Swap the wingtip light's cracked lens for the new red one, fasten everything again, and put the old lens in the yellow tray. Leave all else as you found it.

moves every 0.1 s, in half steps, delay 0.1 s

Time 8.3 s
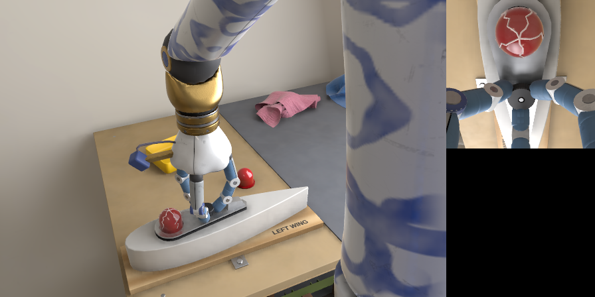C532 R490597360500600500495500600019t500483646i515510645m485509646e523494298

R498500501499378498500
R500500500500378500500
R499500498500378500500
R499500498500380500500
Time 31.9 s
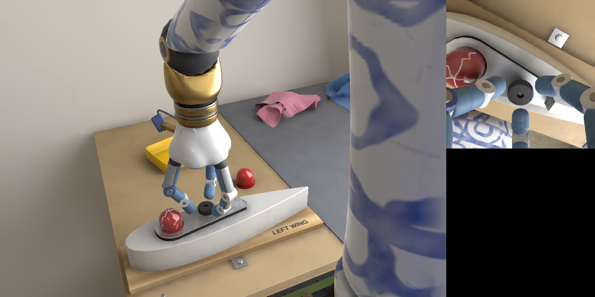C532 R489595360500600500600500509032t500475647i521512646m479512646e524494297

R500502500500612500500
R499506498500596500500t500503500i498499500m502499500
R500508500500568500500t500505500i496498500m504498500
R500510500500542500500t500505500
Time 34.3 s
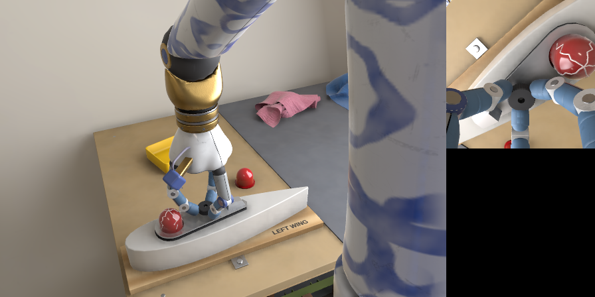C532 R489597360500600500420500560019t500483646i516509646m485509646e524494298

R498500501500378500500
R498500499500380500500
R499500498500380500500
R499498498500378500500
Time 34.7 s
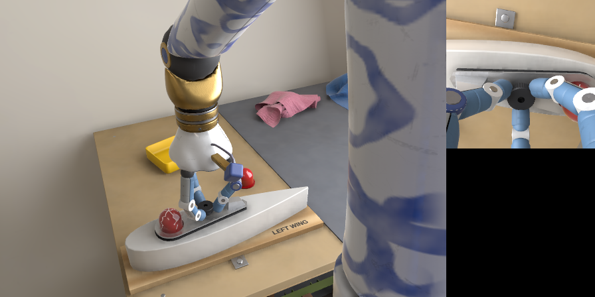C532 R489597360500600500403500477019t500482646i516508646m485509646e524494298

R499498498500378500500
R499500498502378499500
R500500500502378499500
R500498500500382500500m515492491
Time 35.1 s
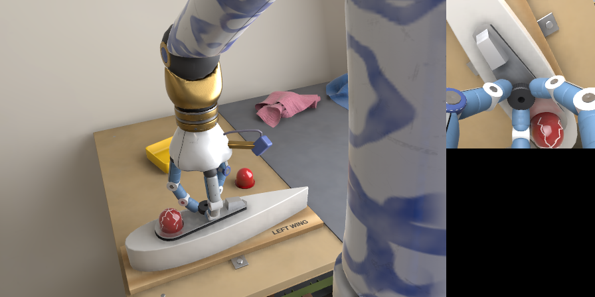C532 R489596360500600500456500410019t500482646i517508646m486509645e524494298

R500496500499398498500
R500496500500418500500
R500498500500452500500
R500500500500482500500
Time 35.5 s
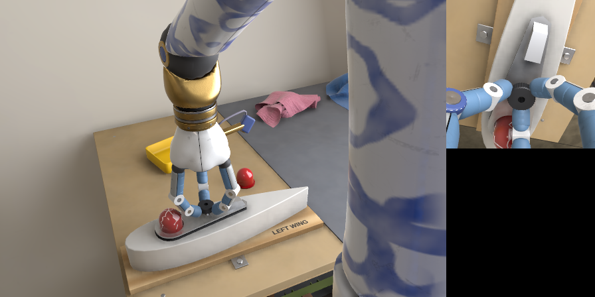C532 R489596360500600500521500402019t500482646i517509646m486509645e524494298

hold
hold
R500486500
R500474500
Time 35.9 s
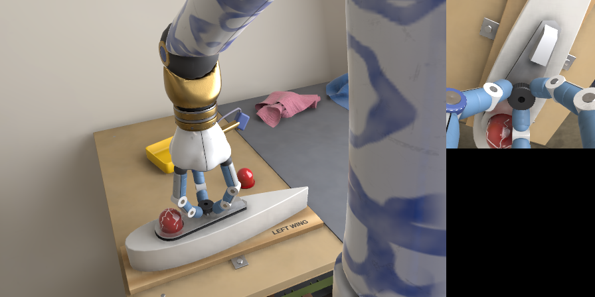C532 R489596360500600500525500403019t500482646i517509646m486509645e524494298

R502460499
R500454508500502500500
R495462549500512500500i483491491m514492492
R491476594500524500500
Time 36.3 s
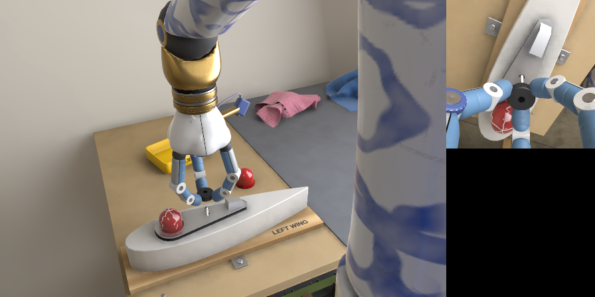C532 R489587361500600500523500403019t500482646i517509646m486509645e524494298

R488492622500530500500
R490498627500532500500
R489506630500534500500
R490520626502532499500
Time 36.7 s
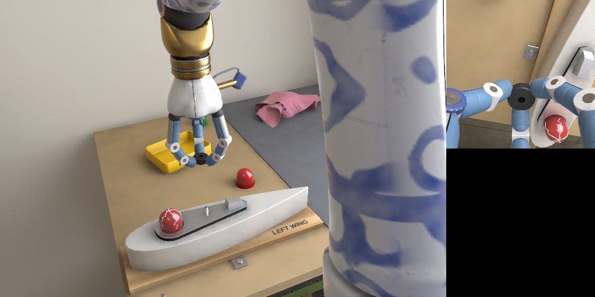C532 R487585386500600499502499400019t500483646i516509646m485509645e518500320

R491548600502526501500e469548583
R494574566502518501500
R497592534
R499598511
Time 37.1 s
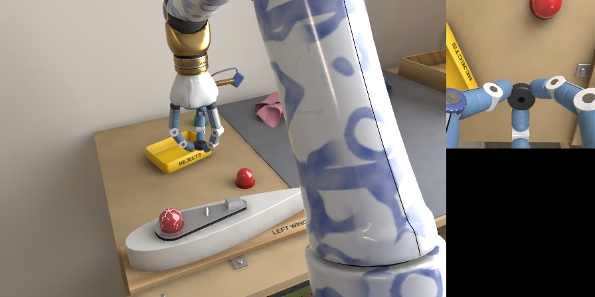C532 R485597405500600499485499401019t500483646i516509646m485508645e513509335

R500584500
R499564498
R500542500
R500528500
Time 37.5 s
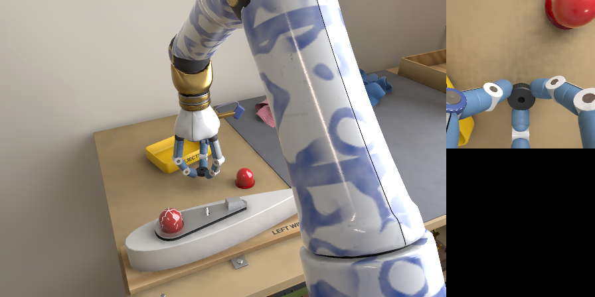C532 R485613405500600499485499401019t500483646i516509646m485508645e512513339

R500512500
hold
hold
Rt500510495i488492493m511494495
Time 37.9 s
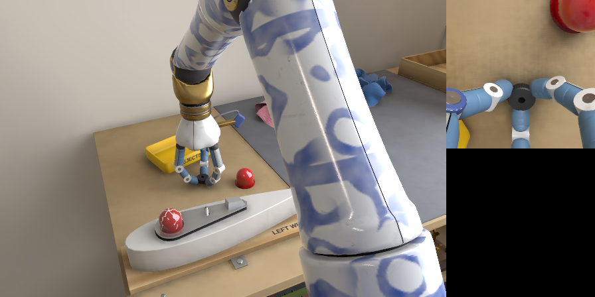C532 R485615405500600500485500401019t500483646i516509646m485509645e512513339

R499500498t500503498i496497498m504498498
Rt500499500i501500500m499500500
Rt500499500i501501500m499501500
Rt500498500i501501500m499501500
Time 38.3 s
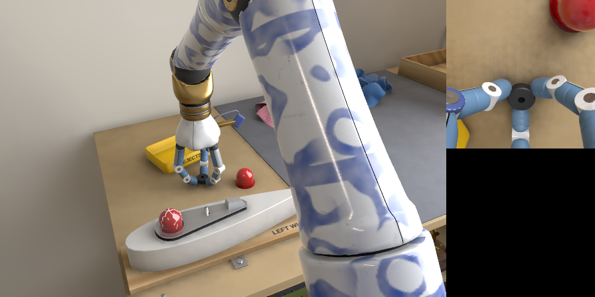C532 R485615405500600500485500401023t500481646i518510646m483509646e512513339

Rt500498500i502501500m498501500
R500496500t500493500i505503500m495503500
R500490500t500492500i507504500m494503500
R500474500i504503500
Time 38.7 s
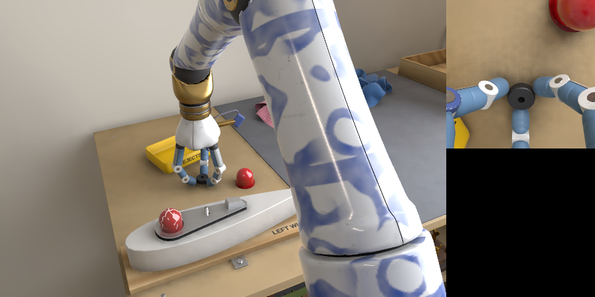C532 R485614405500600500485500401033t500475646i522512646m479512646e512513339

R502454499t500498501
R500424500i500500501m499501501
R501400498t500502501i499499501m501500501
R506392484t500506500i497498501m503498501
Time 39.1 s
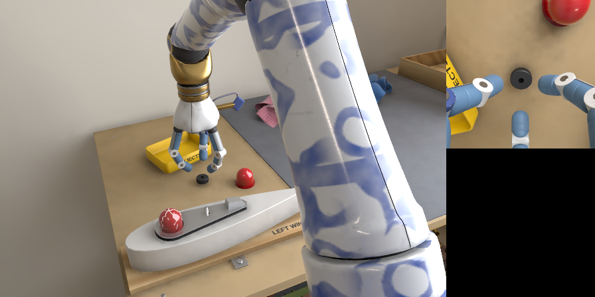C532 R485600405500600500485500401037t500473647i524514647m477513647e514509334

R514400463i496497500m505498500
R526436428t500504499i496498499m504498499
R535474401t500508497i490494496m510495496
R539494387t500501500i498499500m501499500
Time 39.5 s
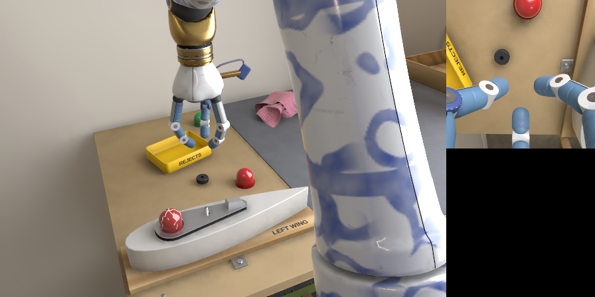C532 R489586392500600501485501401025t500480646i518510646m482510646e519500319

R538498385t500499501
R536500392
R533502403
R526510428t500499500
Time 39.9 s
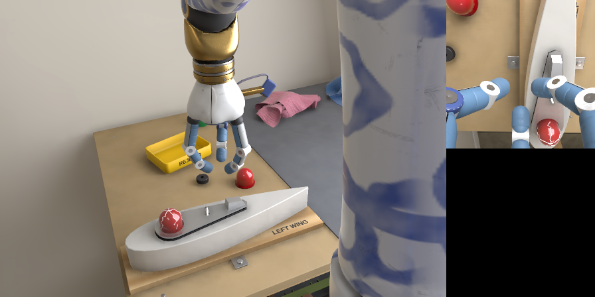C532 R497585370500600501485501401025t500479647i518510647m482510647e525494298

R515514456
R505512482
hold
hold
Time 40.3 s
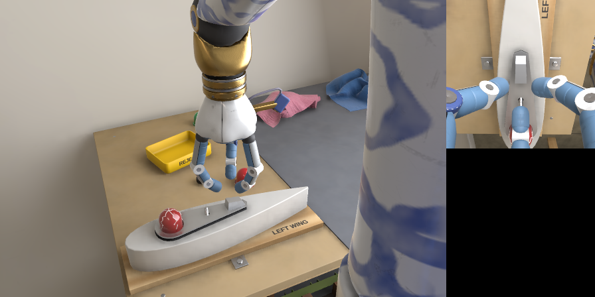C532 R499587364500600500485500401026t500479647i518510647m482510647e526493294

hold
R500516500
R502530499
R501536502
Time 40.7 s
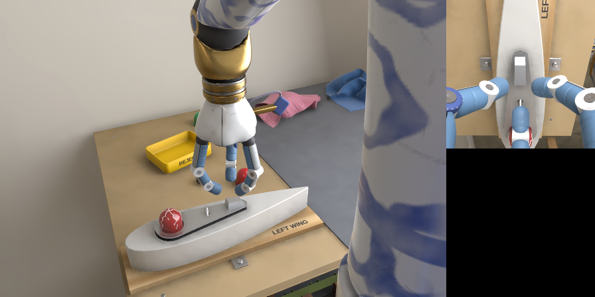C532 R499590364500600500485500401026t500479647i518510647m482510647e526493296

R500530500t500503500i497499500m502499500
R500526500t500505500i496498500m504498500
R500522500t500505500i495497500
Rt500505500i495497500m505497500
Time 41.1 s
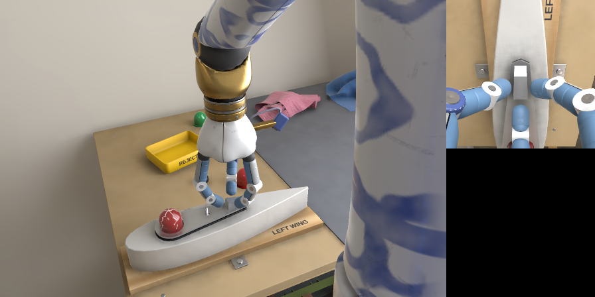C532 R499596364500600500485500401018t500483647i515509647m485509647e525494298

R500504500t500505500i495497500m505497500
Rt500503500i499499500
Rt500500499m505497500
Rt500504498i495497497m503498498
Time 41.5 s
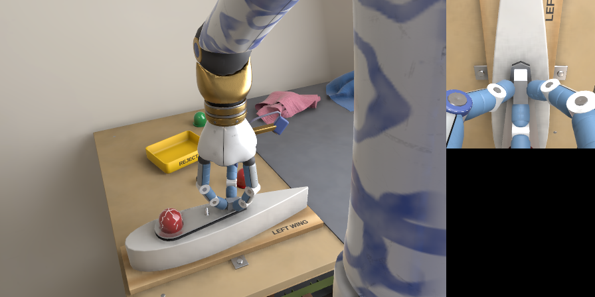C532 R499597364500600500485500401013t500485647i513508647m489506647e525494298

Rt500509496i489493494m509495495
Rt500512495i486491492m511494493
hold
R500496500
R500486500
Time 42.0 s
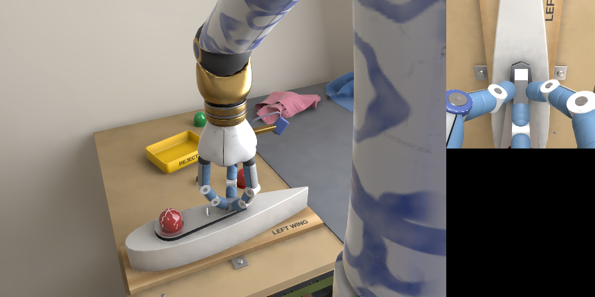C532 R499597364500600500485500401010t500487646i511508647m490506646e525494298

R500474500t500509496i488491493
R500460500
R499452502
R484450517
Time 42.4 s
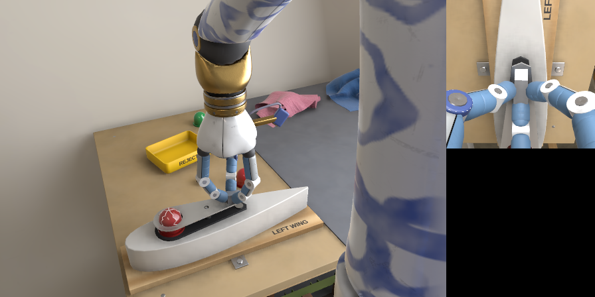C532 R499591364500600500485500401010t500486647i511508647m490506646e526493295

R466456534
R438474561t500511495i487490492m512493493
R419492581t500512494i485489491m514492491
R409510590t500513493i484488489m515491490
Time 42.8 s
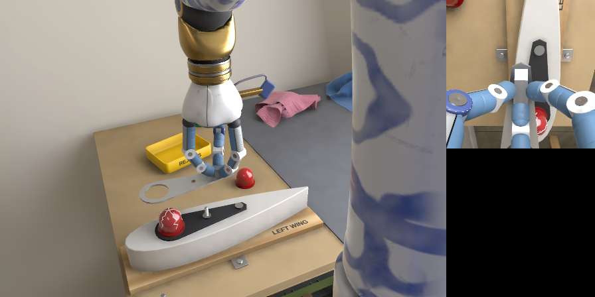C532 R490583373500600500485500401010t500487647i511508647m490506646e522495306

R414526584
R435554564m515492491
R459580540
R482596517e473524539
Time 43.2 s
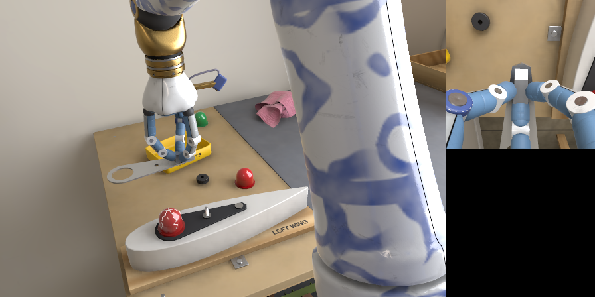C532 R474591388501600499485499401009t500487646i511508646m490506646e513503324

R495598504
R500580500
R502558499
R502538499
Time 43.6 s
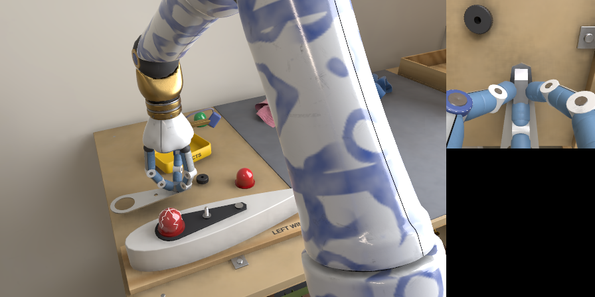C532 R473609390500600499485499401009t500487646i511508646m490506646e510507330

R501526498
R500514500i484487490
R500504500
hold
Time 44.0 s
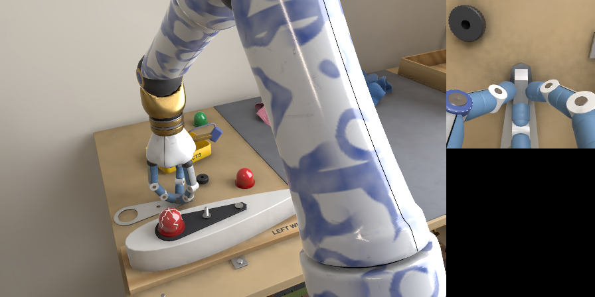C532 R473613389500600500485500401009t500487646i511508647m491506646e509508331

hold
Rt500507497i492493495m507496496
R500498500t500501500i499500500m501500500
Rt500499500i501501500m499500500
Rt500499500i501501500m499501500
Rt500498499i502500499m498501499
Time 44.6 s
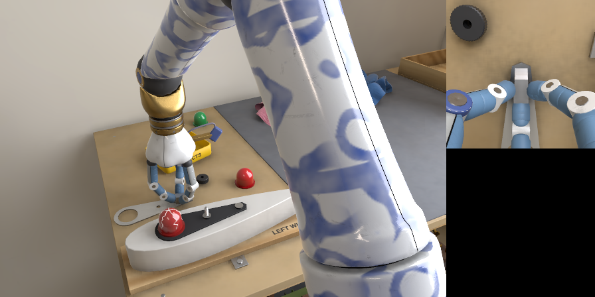C532 R473613390500600500485500401013t500485647i513509647m489507647e509508331

R502494499t500497499i502501499m498501499
R502472499t500491499i508504499m492505500
R500446500t500492500i507503500m491505501
R498416499
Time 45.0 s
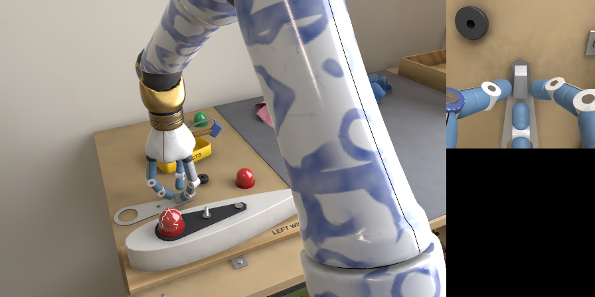C532 R473608389500600500485500401026t500478646i518511646m483510646e510506329

R499392496500504500500
R501390475500526500500t500494500i506503500m493504500
R503406451500550500500t500492500i507504500m492504500
R503442431500574500500
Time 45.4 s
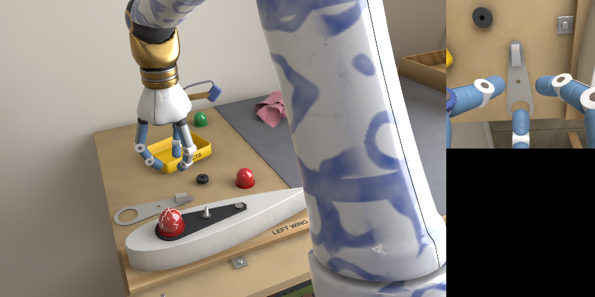C532 R473587385500600501468501405040t500471646i524514646m476514647e514500318

R506478419498588499500
R505498413498594499500m499501500
R504502412498594501500
R505500415498590501500
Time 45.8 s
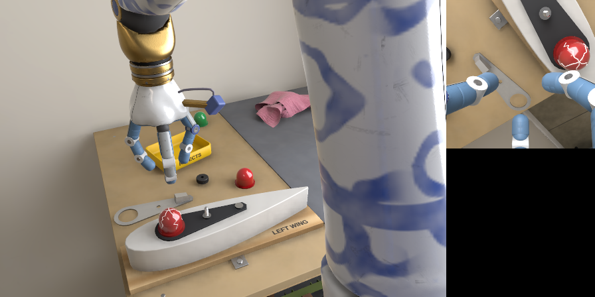C532 R474584367500600501417501444047t500468646i527516646m472516647e519495304

R505502422498584501500
R503512445498560501500
R502520468498534501500
R501516487498516499500
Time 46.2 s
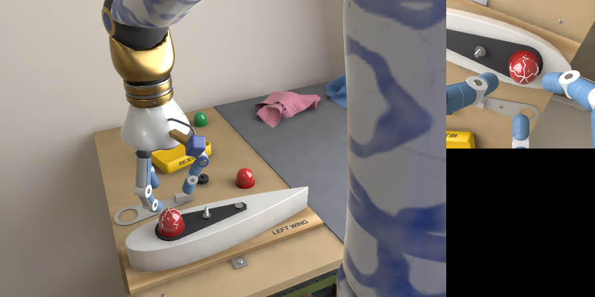C532 R475586355500600501401500485047t500468646i527516646m472516647e522493296

hold
hold
hold
R500516500
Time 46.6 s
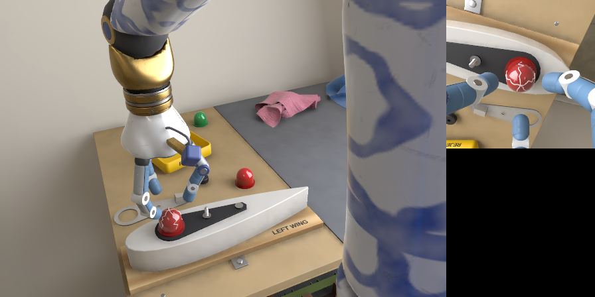C532 R475587355501600500401500488047t500468646i527516646m472516647e522493296

R501534502
R501542502
R501542502t500502500i498499500m503498500
R500534500t500504500i496498500m504497500
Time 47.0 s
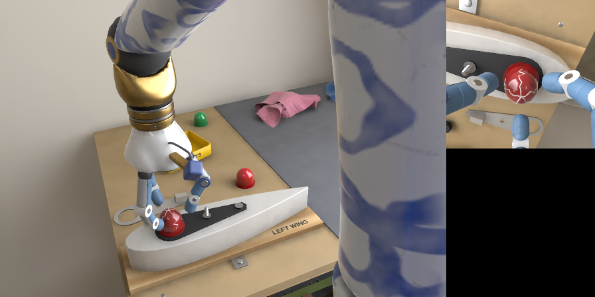C532 R475595355501600500401501488047t500468646i527516646m473516647e520494299

R500524500m504497500
R500512500t500504500i496498500m505497500
Rt500504500i496498500m505497500
Rt500504500i496498500m505498500
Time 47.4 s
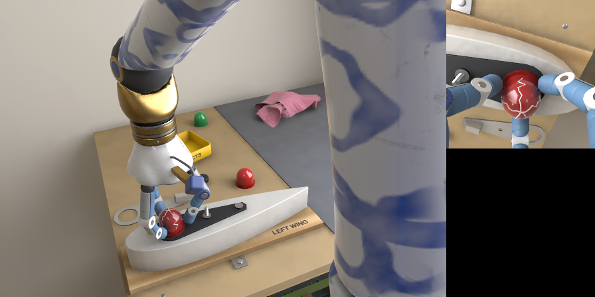C532 R475598355501600500401500487036t500473646i523513646m478512647e519494300

Rt500504500i496498500m505497500
Rt500501500i500499500m501500500
Rt500503499i495497498m506497497
Rt500507497i490494495m511494494
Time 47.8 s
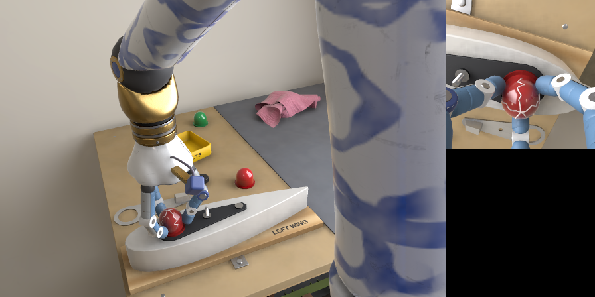C532 R475598355500600500401500487032t500475647i522512647m480512647e519494300

Rt500510496i485492493m514491493
R500496500t500510496m513492494
R500480500
R500462500i487494494
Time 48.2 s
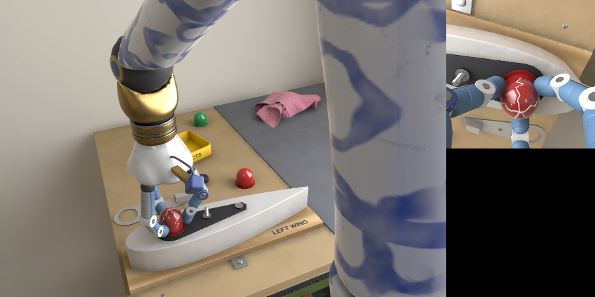C532 R475596355501600500401501487030t500476646i520511646m481510646e520494300

R500444506
R500438521
R498458561
R497486601
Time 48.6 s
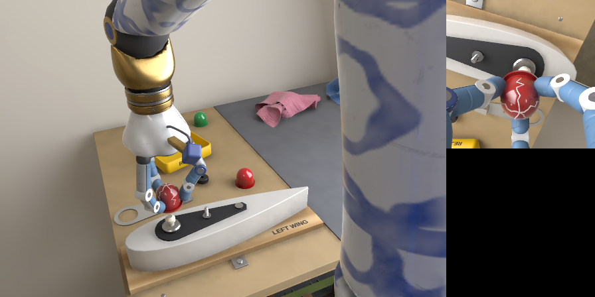C532 R475585360500600500401500487030t500476646i520511646m481511646e520494300

R496502628
R497506632
R498506634
R498508634
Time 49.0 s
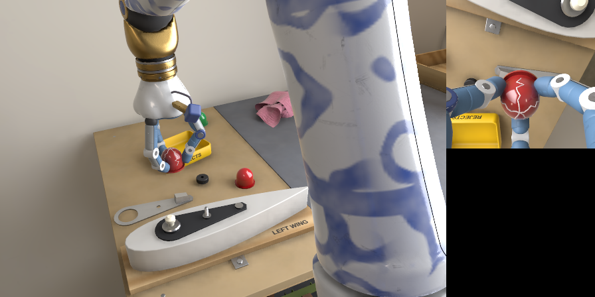C532 R474586387501600499401501487030t500476646i520511646m481511646e512501319

R498508634
R497510632
R493522622
R490536611
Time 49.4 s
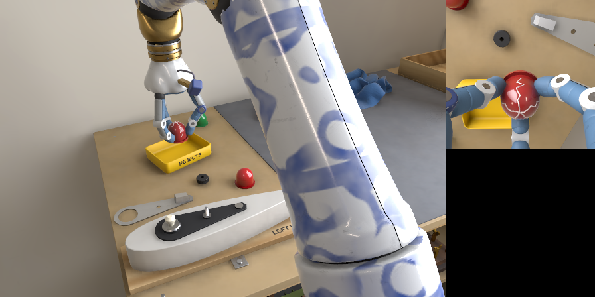C532 R473588414501600499401501487030t500476646i520512646m481510646e506516341

R487550595
R484558577
R486554554
R489542534
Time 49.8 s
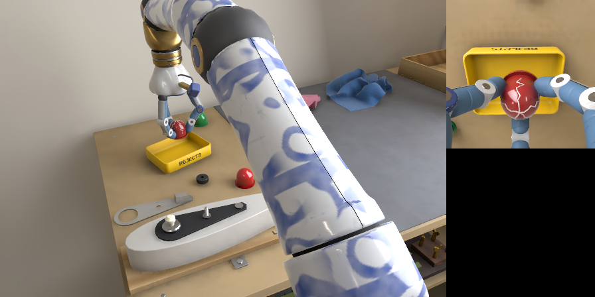C532 R470599430501600499401501487030t500476646i520512646m481510646e501536355

R492524517502500501500
hold
hold
hold
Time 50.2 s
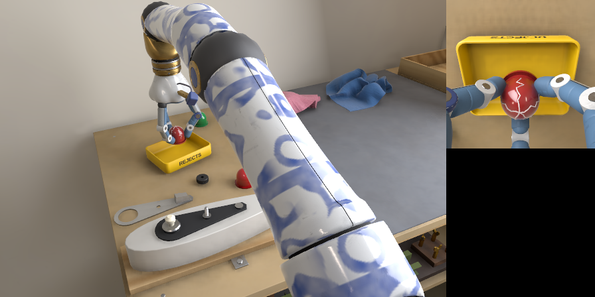C532 R469602432500600500401500487030t500476646i520512646m481510646e500540357

R503518497
R507536494
R505542495
R501540498
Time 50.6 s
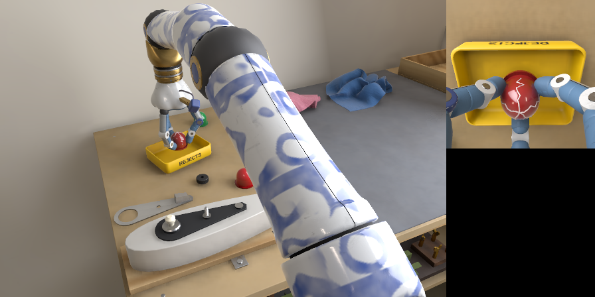C532 R470608431500600500401500487030t500476646i520512646m481510646e501538356

R500534500
R500524500
R502512499
hold
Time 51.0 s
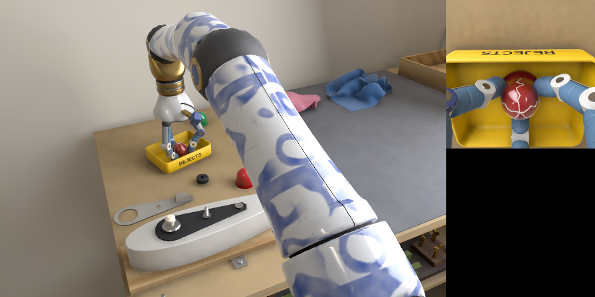C532 R470613431500600500401500487029t500476646i520512646m481511646e501539357

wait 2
R500500500t500505498i494496497m506496497
Rt500501500i499500500m501500500
Rt500499500i501500500m499500500
R500498500t500498500i501501500m499501500
Rt500498500i502501500m498501500
R500494500t500497500i502501500m498501500
R500476500i502501500m498501500
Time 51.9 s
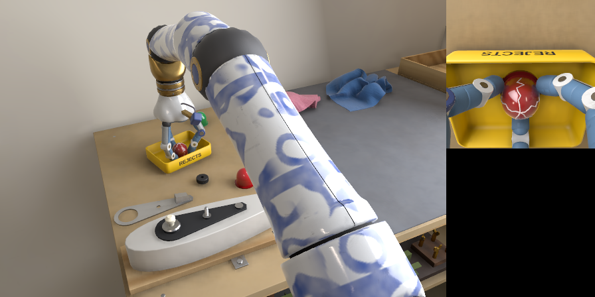C532 R470612431500600500401500487036t500473646i523513646m479512647e501539357

R501456498i502501500m496502500
R512440484t500497500i503502500m495503500
R528434467i503502500
R558454446m497502500e530410444
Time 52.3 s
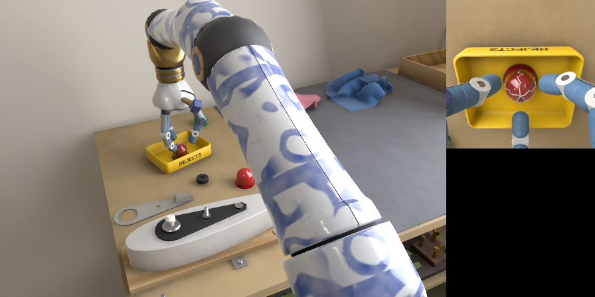C532 R473601428500600500401500487043t500470646i526515646m474515647e503531353

R585482433
R600496426
R602498426
R596500429
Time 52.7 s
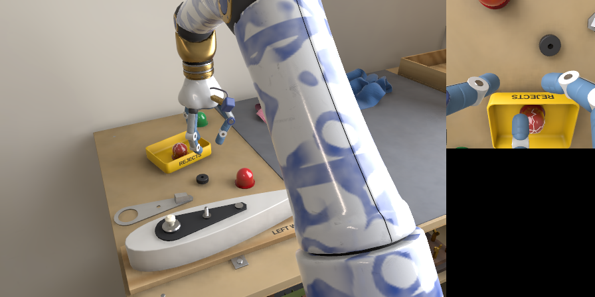C532 R492599413500600501401500487046t500469646i527516646m473516647e513512338

R588502436
R562512456
R535522476
R512518492
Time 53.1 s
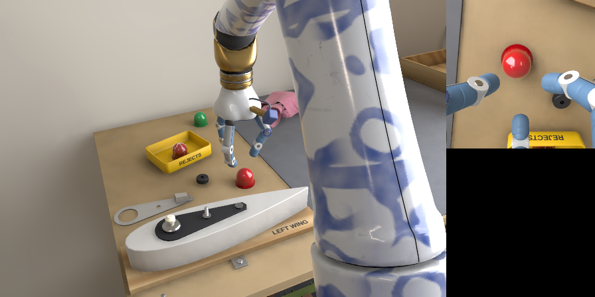C532 R505602404500600501401500487046t500469646i527516646m473516647e520506331

hold
R500500500
hold
R500502500
R504516499
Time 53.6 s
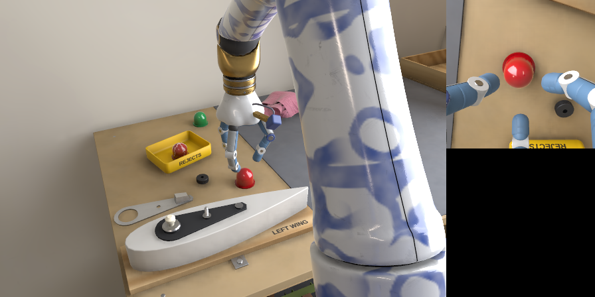C532 R506603403500600500401500487046t500469646i527516646m473516647e520506331

R507532496
R508542498
R504542499t500502500i498499500m503499500
R500534500t500504500i496498500m504497500
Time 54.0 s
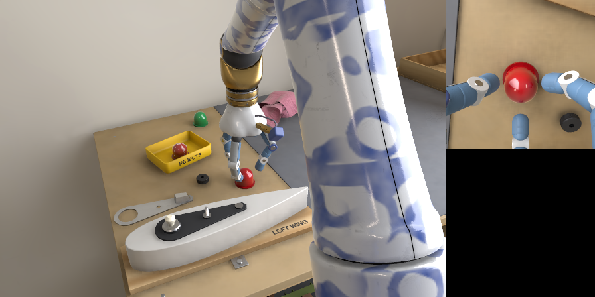C532 R507610403500600500401500487045t500469646i527515646m473516647e519508334

R499524498m504497500
R499512498t500504500i496498500m504497500
R500504500t500504500i496498500m505498500
Rt500504500i496498500m505498500
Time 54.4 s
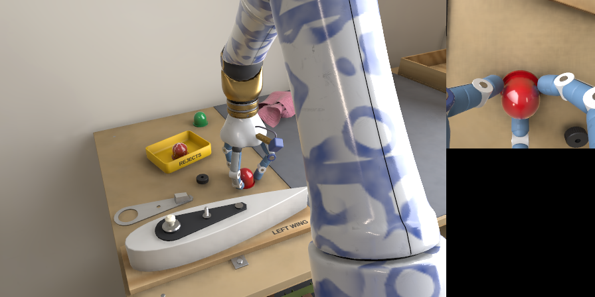C532 R507614403500600500401500487035t500474646i522513646m478512647e519508335

Rt500504500i496498500m505498500
Rt500501500i499499500m502499499
Rt500504498i494496497m506496497
Rt500508496i489493494m511493494
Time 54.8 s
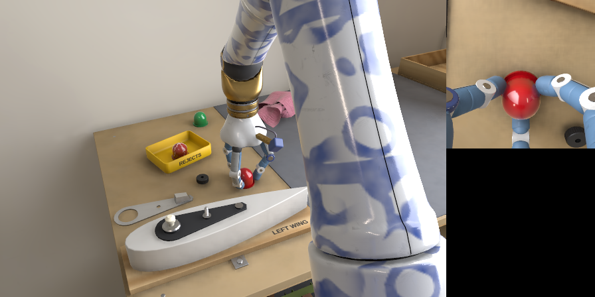C532 R507614403500600500401500487032t500476646i521512647m480512647e519508335

Rt500510496i486492493m514492493
R500496500
R500480500m513493494
R501462496
